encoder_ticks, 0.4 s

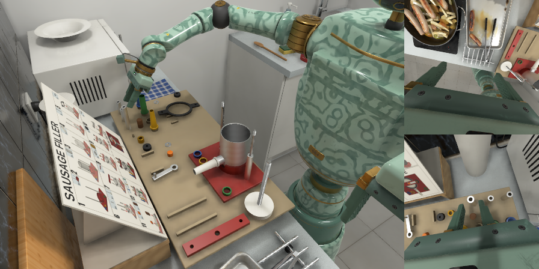R joints 101 66 -109 80 -109 52 4, 596 -486 181, 57 0 -82, 0 -100 0, 32. L joints 136 46 -115 81 162 -127 77, 477 324 412, 0 0 -100, 0 -100 0, 110. Torso joints 419. Base. Camera 741 336 730, -35 -65 -67, -88 48 -1
3195,2803,808,2954,811,2636,2092,32,3599,2574,743,2974,3893,600,2924,110,419,0,0,2048

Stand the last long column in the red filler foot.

3145,2758,818,2886,843,2592,2081,32,3600,2574,742,2975,3893,600,2924,110,419,0,0,2048
